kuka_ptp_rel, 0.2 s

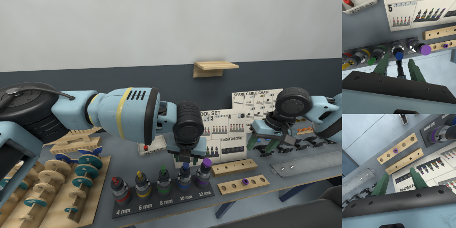R joints 116 84 -102 124 95 -94 58, 325 -408 235, 0 1 -100, 33 94 1, 58. L joints 111 -2 -96 101 93 -78 79, 330 -112 230, 12 -10 -99, -40 -92 4, 52. Torso joints 514. Base. Head -10 35. Camera 103 -16 605, 80 -15 -58, -18 -98 0

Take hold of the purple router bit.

R: PTP_REL {A1 0.10, A2 0.08, A3 0.09, A4 0.08, A5 0.03, A6 -0.07, A7 0.00}
L: PTP_REL {A1 -0.12, A2 -3.68, A3 0.12, A4 -2.64, A5 -2.71, A6 1.41, A7 -5.13}
